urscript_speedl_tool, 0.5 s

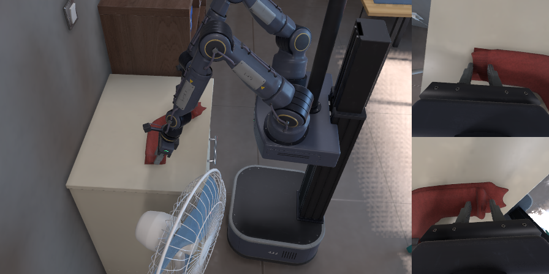R -61 1063 1192, -1 100 0, 80 1 60, 43. L -178 1077 918, -40 92 -2, -4 0 100, 33. Base. Camera 1323, 0 73 69, 100 0 0

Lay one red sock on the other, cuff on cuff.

speedl(in_tool([0.005, -0.011, 0.031, 0.00, 0.00, 0.00]), a=5) # right
rq_move(156) # right
speedl(in_tool([0.000, 0.000, 0.000, 0.00, 0.00, 0.00]), a=5) # left
rq_move(178) # left
set_base([0.000, 0.000, 0.000])
